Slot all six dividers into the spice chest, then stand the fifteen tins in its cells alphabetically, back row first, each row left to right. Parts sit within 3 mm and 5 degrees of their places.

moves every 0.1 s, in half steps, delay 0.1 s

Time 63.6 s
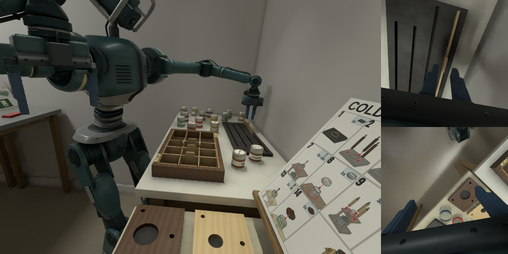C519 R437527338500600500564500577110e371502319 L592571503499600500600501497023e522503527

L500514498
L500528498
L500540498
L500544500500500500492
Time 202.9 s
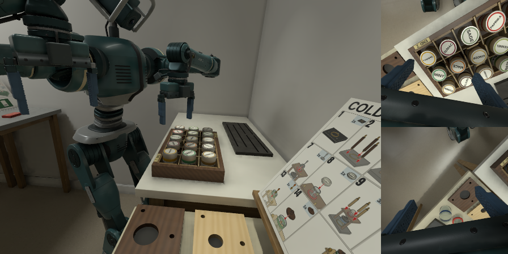C519 R437526338500600500564500577110e371503319 L492546401501600499569500572110e526501471

L531496600500488500500
L531500602502486500500
L531502602502486502500
L531502602502488502500e496500614
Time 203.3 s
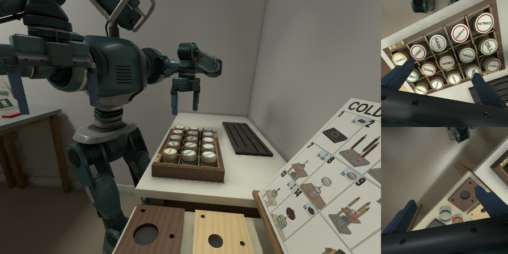C519 R437526338500600500564500577110e371503319 L498545421501600499563500578110e529502489

L531504600502488500500
L531502600502486500500
L531502602502486502500
L531502602500488502500
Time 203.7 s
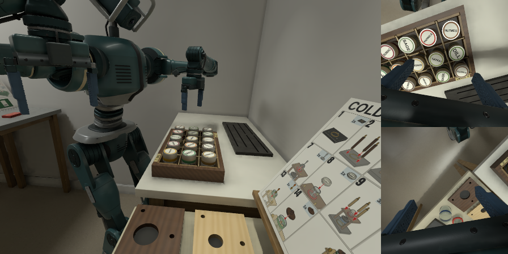C519 R437526338500600500564500577110e371503319 L505545443501600499555500584110e526502515

L531502600500488500500
L531500600502488500500
L530500598502488500500
L529500593500488500500
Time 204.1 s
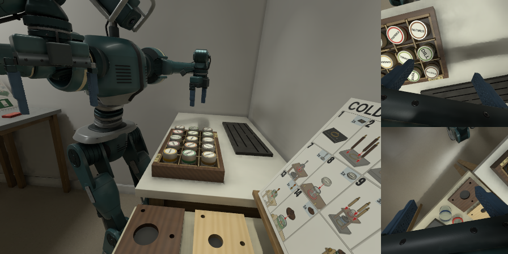C519 R437526338500600500564500577110e371503319 L513545468500600499546500589110e509504546

L522500571500490500500
L514500548502494500500
L507500521
L503500506
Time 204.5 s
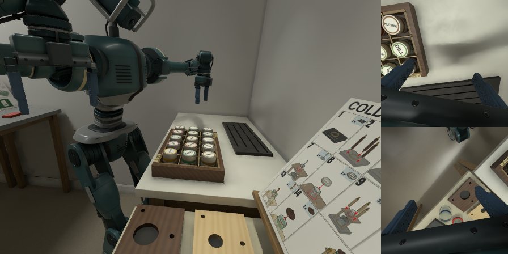C519 R437526338500600500564500577110e371503319 L517545482500600499540501591110e500503554

L500500500500498500500
hold
hold
hold
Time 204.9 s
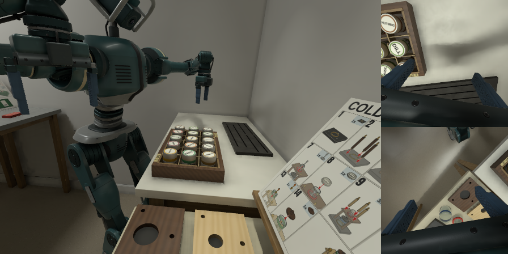C519 R437526338500600500564500577110e371503319 L517545482500600499540500592110e499503555

hold
hold
hold
hold
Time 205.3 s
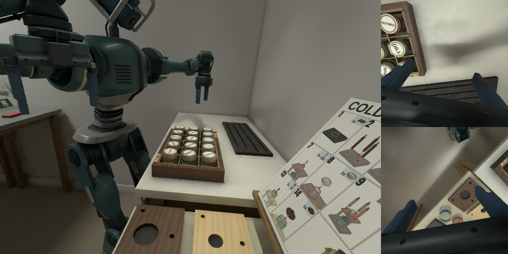C519 R437526338500600500564500577110e371503319 L517545482500600500540500592110e499503555

hold
hold
hold
hold
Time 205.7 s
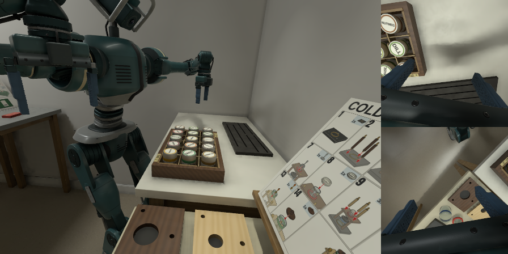C519 R437526338500600500564500577110e371503319 L517545482500600500540500592110e499503555

done
